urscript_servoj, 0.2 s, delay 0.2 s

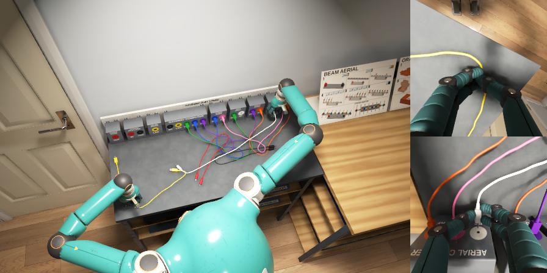R joints 99 121 -95 77 113 -75 -93, 337 -704 71, 7 -3 -100, 38 92 0, 6, tips 0 -13 146, 12 10 147, -12 10 146. L joints 98 62 -67 123 90 -90 -11, 413 132 16, 0 0 -100, 6 100 0, 0, tips 0 2 145, 12 0 146, -12 0 146. Torso joints 409. Base. Camera -154 212 1384, 39 -35 -85, -64 -77 2
servoj([1.7269, 2.1154, -1.6585, 1.3365, 1.9640, -1.3163, -1.6214]) # right
rq_move(242) # right
set_thumb([0.000, -0.013, 0.146]) # right
set_index([0.012, 0.010, 0.147]) # right
set_middle([-0.012, 0.010, 0.146]) # right
servoj([1.7113, 1.0902, -1.1774, 2.1414, 1.5710, -1.5692, -0.1954]) # left
rq_move(255) # left
set_thumb([0.000, 0.002, 0.145]) # left
set_index([0.012, 0.000, 0.146]) # left
set_middle([-0.012, 0.000, 0.146]) # left
set_torso([0.409])
set_base([0.000, 0.000, 0.0000])

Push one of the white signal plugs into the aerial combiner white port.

servoj([1.7250, 2.0704, -1.6557, 1.2740, 1.9734, -1.3333, -1.6465]) # right
rq_move(255) # right
set_thumb([0.000, 0.001, 0.139]) # right
set_index([0.012, -0.004, 0.141]) # right
set_middle([-0.012, -0.001, 0.141]) # right
servoj([1.7075, 1.0888, -1.1805, 2.1401, 1.5668, -1.5662, -0.1968]) # left
set_thumb([0.000, -0.017, 0.133]) # left
set_index([0.012, 0.015, 0.138]) # left
set_middle([-0.012, 0.016, 0.137]) # left
